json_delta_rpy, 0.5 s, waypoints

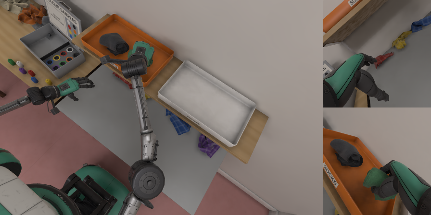R 698 124 382, 29 15 -95, 84 44 32, 16, tips 15 28 125, 21 59 126, 4 60 125, -13 55 122, -27 56 109. L 495 338 121, 40 -11 -91, -88 24 -42, 96, tips 15 12 123, 21 -104 125, 4 -107 125, -13 -107 122, -28 -104 102. Base. Camera 322 -179 978, 38 15 -91, 58 -81 11

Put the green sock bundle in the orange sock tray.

{"right": {"position": {"x": 2.4, "y": 0.3, "z": -10.0}, "rotation": {"roll": -0.1, "pitch": 0.0, "yaw": 0.0}, "grip": 0.02, "thumb": {"thumb_x": 0.8, "thumb_y": 4.5, "thumb_z": -0.7}, "index": {"index_x": -0.4, "index_y": -2.0, "index_z": -0.3}, "middle": {"middle_x": 0.0, "middle_y": -0.5, "middle_z": -0.2}, "ring": {"ring_x": 0.2, "ring_y": -1.5, "ring_z": -0.6}, "little": {"little_x": 0.2, "little_y": -0.2, "little_z": -0.1}}, "left": {"position": {"x": -0.4, "y": 0.3, "z": -0.4}, "thumb": {"thumb_x": 0.0, "thumb_y": 0.1, "thumb_z": 0.0}, "index": {"index_x": 0.0, "index_y": -1.2, "index_z": -0.9}, "middle": {"middle_x": 0.1, "middle_y": 0.6, "middle_z": -0.3}, "ring": {"ring_x": 0.1, "ring_y": 0.8, "ring_z": 0.0}, "little": {"little_x": 0.2, "little_y": 0.5, "little_z": 1.0}}, "base": {"forward": -0.1, "left": -0.6, "turn_left": 0.0}}
